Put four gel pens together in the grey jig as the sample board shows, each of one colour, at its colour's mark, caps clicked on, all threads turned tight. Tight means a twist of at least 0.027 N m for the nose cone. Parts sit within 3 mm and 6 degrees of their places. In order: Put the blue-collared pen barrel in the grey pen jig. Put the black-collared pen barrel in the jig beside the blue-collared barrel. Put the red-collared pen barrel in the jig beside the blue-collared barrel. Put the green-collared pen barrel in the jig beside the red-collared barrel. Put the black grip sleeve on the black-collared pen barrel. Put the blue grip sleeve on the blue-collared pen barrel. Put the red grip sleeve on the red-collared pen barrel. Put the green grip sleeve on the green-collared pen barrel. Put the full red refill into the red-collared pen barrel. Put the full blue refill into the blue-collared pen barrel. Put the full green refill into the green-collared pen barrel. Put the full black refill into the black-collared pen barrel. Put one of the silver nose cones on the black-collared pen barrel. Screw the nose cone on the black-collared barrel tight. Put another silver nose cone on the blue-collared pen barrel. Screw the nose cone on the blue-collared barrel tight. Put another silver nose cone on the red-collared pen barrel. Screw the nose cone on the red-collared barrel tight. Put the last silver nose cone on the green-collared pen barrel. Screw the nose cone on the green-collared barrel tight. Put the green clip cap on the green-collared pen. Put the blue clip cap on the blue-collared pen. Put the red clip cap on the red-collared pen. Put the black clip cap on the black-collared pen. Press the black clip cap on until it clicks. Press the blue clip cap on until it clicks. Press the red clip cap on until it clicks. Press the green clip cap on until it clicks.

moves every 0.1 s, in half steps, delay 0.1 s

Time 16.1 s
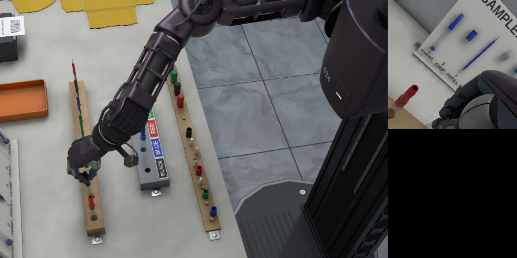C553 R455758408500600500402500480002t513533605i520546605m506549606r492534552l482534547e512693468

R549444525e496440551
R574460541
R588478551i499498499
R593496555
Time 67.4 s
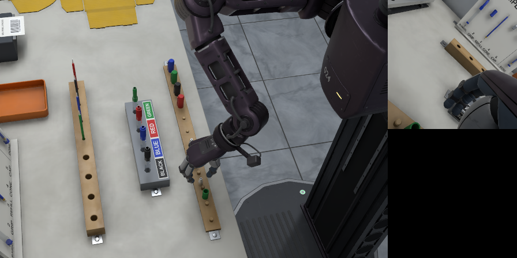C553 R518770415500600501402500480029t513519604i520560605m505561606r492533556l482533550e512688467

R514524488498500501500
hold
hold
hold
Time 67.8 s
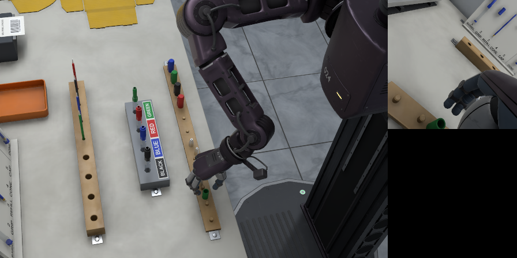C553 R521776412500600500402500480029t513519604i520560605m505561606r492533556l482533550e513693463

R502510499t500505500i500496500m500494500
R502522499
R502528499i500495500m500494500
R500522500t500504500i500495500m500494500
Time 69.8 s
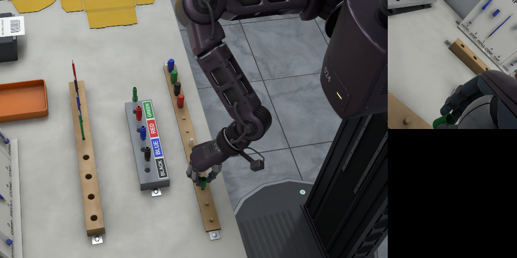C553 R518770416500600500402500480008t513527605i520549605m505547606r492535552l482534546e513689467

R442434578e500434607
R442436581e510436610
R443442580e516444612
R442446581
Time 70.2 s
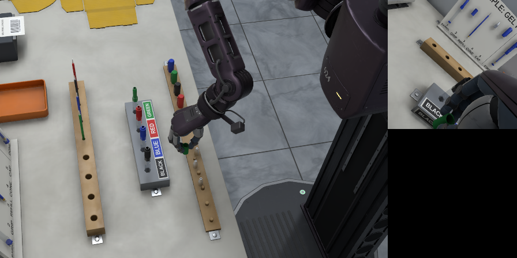C553 R507757431500600500402500480008t513527605i520549605m505547606r492535552l482534546e512676486

R438450583e529484623
R435460586e533518633
R434470588e537540629
R434482591e542546614
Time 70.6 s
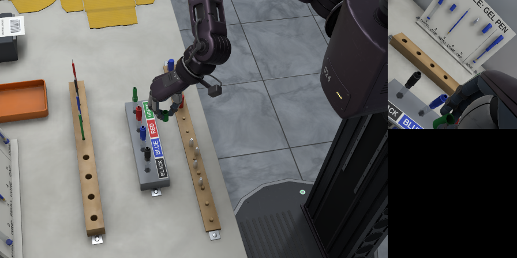C553 R495749447500600500402500480008t513527605i520549605m505547606r492535552l482534546e517672510

R434490591e545538598
R440500582
R450506568
R463512549
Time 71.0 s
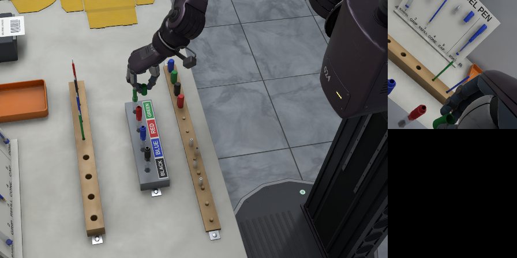C553 R482747465500600499402500480008t513527605i520549605m505547606r492535552l482534546e525680529

R475516531
R488514518
hold
R500500500
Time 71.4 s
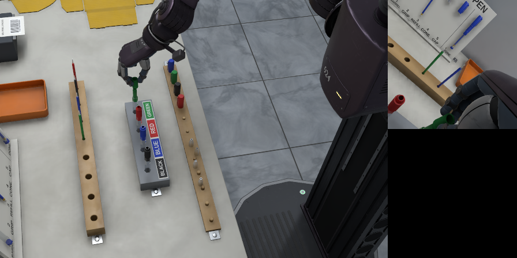C553 R478750471500600500402500480008t513527605i520549605m505547606r492535552l482534546e528682533

hold
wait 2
R502504499504500502500
R502508496505500504500
R502514496
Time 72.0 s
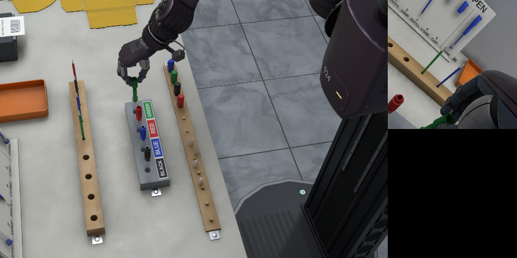C553 R478750471499600500402500480008t513527605i520549605m505547606r492535552l482534546e528682533

R502518499
R502524499
R502528499
R502530499
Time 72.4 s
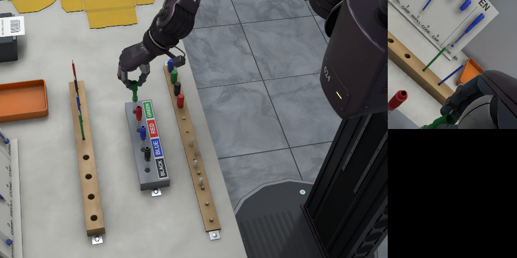C553 R478754471498600502402499480008t513527605i520549605m505547606r492535552l482534546e527684532

R502526499
R503520498
R503512498
R502506499
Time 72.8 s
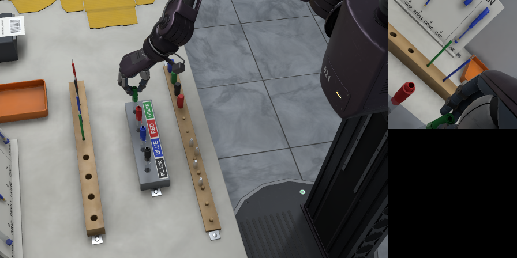C553 R478759471498600502402499480008t513527605i520549605m505547606r492535552l482534546e526687531

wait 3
Rt500503499i500499500m500498499
Rt500499500i500499500m500499500
Rt500498500i500502500m500502500
Rt500496500i500505500m500505500
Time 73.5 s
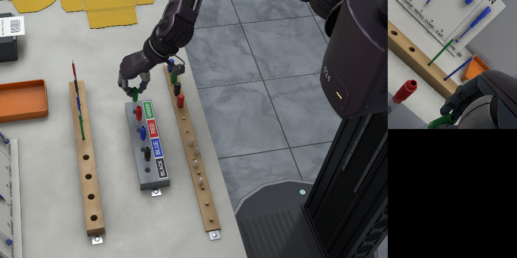C553 R478760471498600502402499480009t513526605i520549606m505548606r492535552l482534546e526687531

Rt500490500i500511500m500514500r500500501l500500501
Rt500485500i500517500m500519500r500500502l500499502
Rt500489500l500499502
Rr500500502l500499502
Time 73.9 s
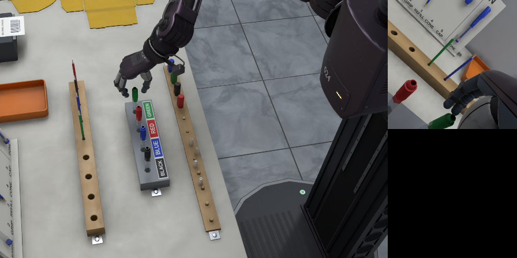C553 R478760471498600502402499480036t513515605i520563606m505564606r492535553l482533548e526687531

Rm500502500
Rl500500501
Rr500499501
Rl501500501
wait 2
R502492499
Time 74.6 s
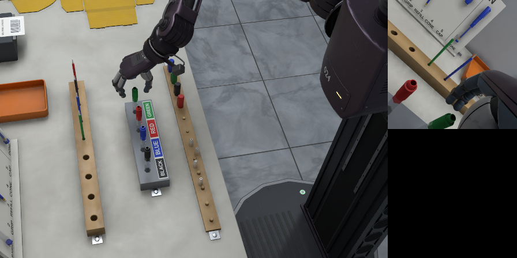C553 R478760471498600502402499480044t513511605i520568605m505568606r492534555l482533550e526687531

R503484498499500498500
R503472498
R502462499499500498500
R502458499497500499500
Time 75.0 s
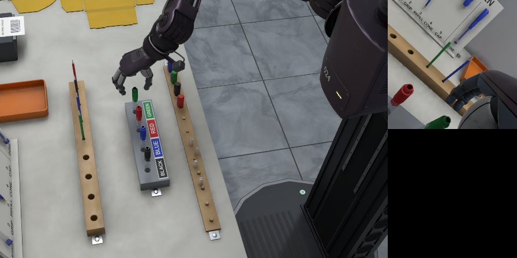C553 R478757471499600501402499480044t513511605i520568605m505568606r492534555l483533550e526686532

R502466499
R502478499499500498500
hold
hold
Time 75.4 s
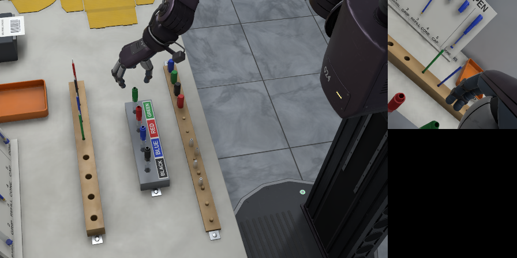C553 R478751471500600500402500480044t513511605i520568605m505568606r492534555l483533550e528684533

hold
Rm500500499
Rt500498500i499503500m500496498
Rt500491501i497510501m499484490
Rt500484500i495517500m499474476
Rt500482498i495517498m500475465
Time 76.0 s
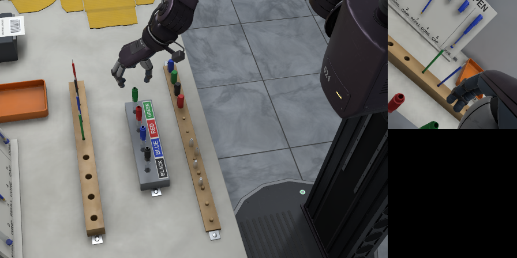C553 R478751471500600500402500480046t513508605i519572606m505561602r492534555l483533550e528683533

Rt500487498i496510498m501487471
Rm501495483
Rm501499493
Ri499501500
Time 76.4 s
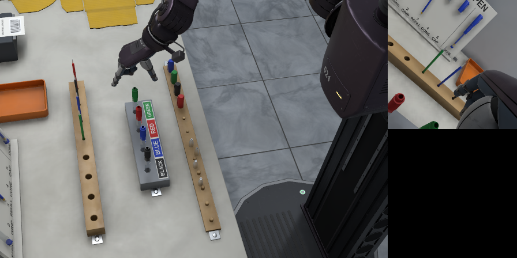C553 R478751471500600500402500480060t513490603i514588604m505537566r492534555l483533550e528683533

hold
R497498499t500514501i499489501m500500499
R488494503t500517501i500488501
R475488510i500487500
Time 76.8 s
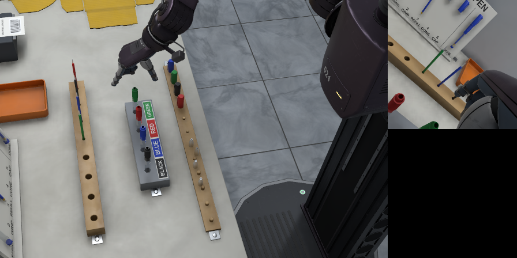C553 R477751471500600500402500480056t513493604i513585605m506537563r492534555l483533550e528683533

R461482517t500512500i500488500
R445480526t500514500i500487500
R426476534t500514500i500487500
R415478539t500510500i500488500
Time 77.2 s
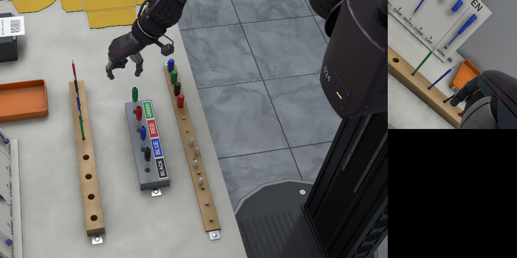C553 R470748474500600500402500480028t513512605i513568605m505537562r492534555l483533550e528682533

R408482543t500508500i500490500e484492477
R408494543t500501499i500497499
R408502543t500501500i500498500
R418516536t500501500i500498500
